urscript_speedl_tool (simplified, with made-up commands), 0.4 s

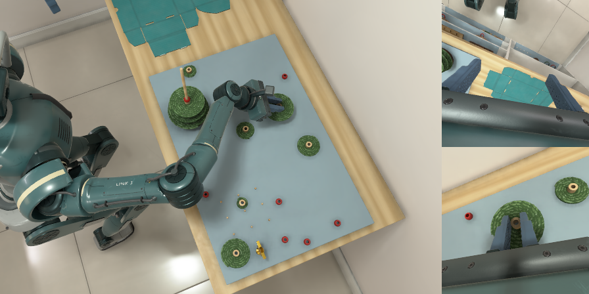R 171 1044 505, 75 64 16, 20 1 -98, 17. L -450 771 689, 0 100 0, -58 0 82, 110. Base. Camera 1116, 0 94 33, 100 0 0

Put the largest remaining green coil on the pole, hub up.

right: speedl(in_tool([0.078, -0.025, -0.222, 0.00, 0.00, 0.00]), a=5)
right: rq_move(254)
left: speedl(in_tool([0.000, 0.000, 0.000, 0.00, 0.00, 0.00]), a=5)
left: rq_move(0)
set_base([0.000, 0.000, 0.000])
